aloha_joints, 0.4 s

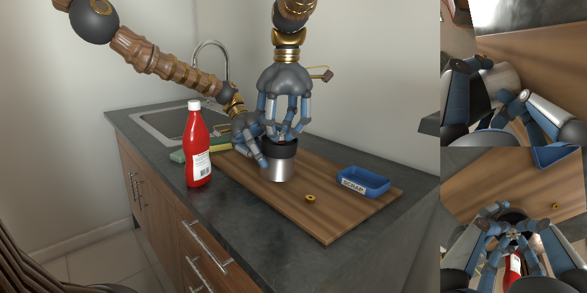R joints 53 60 -107 93 58 -78 -145, 636 -252 131, -1 0 -100, -97 -23 1, 26, tips 0 -23 178, 23 -1 177, -1 23 178, -23 0 178. L joints -46 36 63 40 19 -73 -66, 640 -218 21, -7 -78 -62, -67 50 -55, 13, tips 0 -37 112, 71 2 179, -2 -70 179, 22 0 131. Torso joints 623. Base. Camera 140 -651 365, 55 73 -40, 80 -61 -2
[-0.796, 0.636, 1.094, 0.697, 0.330, -1.274, -1.147, 0.07, 0.000, -0.037, 0.112, 0.071, 0.002, 0.179, -0.002, -0.070, 0.179, 0.022, 0.000, 0.131, 0.928, 1.052, -1.861, 1.630, 1.020, -1.353, -2.535, 0.13, 0.000, -0.023, 0.178, 0.023, -0.001, 0.177, -0.001, 0.023, 0.178, -0.023, 0.000, 0.178, 0.623, 0.000, 0.000, 0.000]

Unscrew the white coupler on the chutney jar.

[-0.792, 0.637, 1.093, 0.693, 0.325, -1.273, -1.146, 0.00, 0.000, -0.034, 0.122, 0.052, -0.009, 0.176, 0.008, -0.051, 0.176, 0.027, 0.000, 0.118, 0.944, 1.005, -1.817, 1.636, 0.975, -1.401, -2.272, 0.16, 0.000, -0.026, 0.178, 0.026, -0.001, 0.177, -0.001, 0.026, 0.178, -0.026, 0.000, 0.178, 0.623, 0.000, 0.000, 0.000]
